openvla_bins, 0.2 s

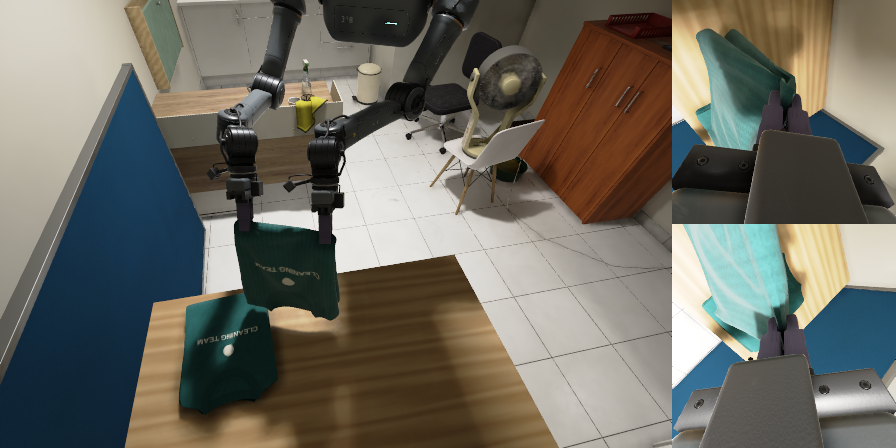R -231 4 831, 0 98 21, -14 21 -97, 7. L -26 35 810, 1 98 22, -15 22 -96, 9. Base. Camera 1838, 1 -67 -75

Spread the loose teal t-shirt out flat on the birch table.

128 128 128 128 128 128 12 128 128 128 128 128 128 14 128 128 128
